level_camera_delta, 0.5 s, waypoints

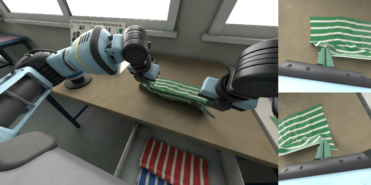R 257 268 215, 24 89 38, 85 0 -53, 2. L 40 273 345, 24 89 38, 84 0 -54, 2. Base. Head 20 45. Camera 1160, 0 71 71, 100 0 0

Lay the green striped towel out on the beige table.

R485540460502500498501 L485540460502501499501
